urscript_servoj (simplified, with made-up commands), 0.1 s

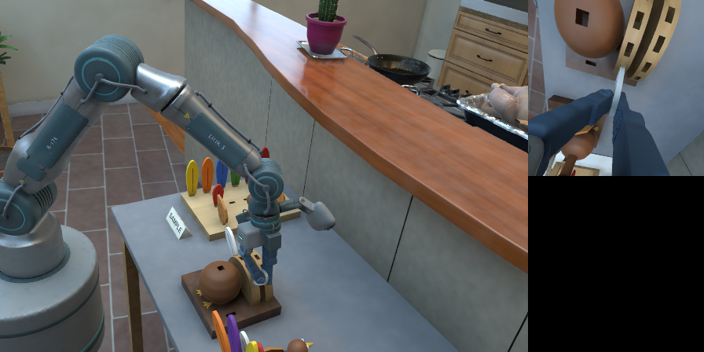R joints 67 29 100 -10 46 63, 229 -538 135, -8 -13 -99, 84 -55 1, 7. Torso joints 49. Base. Camera -542 -868 912, 78 36 -52, 47 -88 9
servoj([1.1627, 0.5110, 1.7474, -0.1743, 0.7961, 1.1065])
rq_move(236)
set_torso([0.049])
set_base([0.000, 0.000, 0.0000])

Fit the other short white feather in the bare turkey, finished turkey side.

servoj([1.1584, 0.5112, 1.7609, -0.1741, 0.7807, 1.1139])
rq_move(255)
set_base([0.000, 0.000, 0.0003])
